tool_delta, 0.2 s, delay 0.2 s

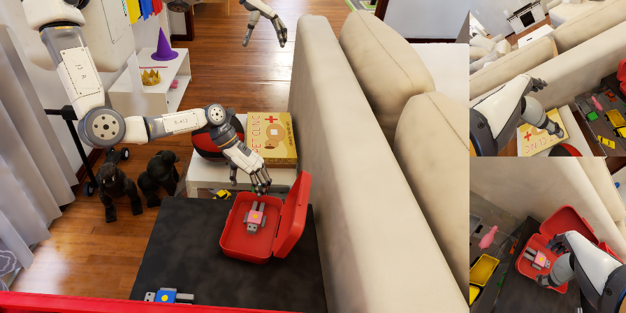R 30 619 624, -5 99 -14, 95 1 -32, 64, tips 15 8 124, 21 86 125, 4 88 125, -13 87 122, -28 89 109. L 88 360 997, -2 97 -26, -100 0 8, 96, tips 15 12 123, 21 -106 124, 4 -106 125, -13 -107 122, -28 -104 102. Camera 1387, -1 64 77, 100 1 0

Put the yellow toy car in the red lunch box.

R570423485506517515500t500499500i501500500m500499500r500500500l500501500 L500500500t500500500i500500500m500500500
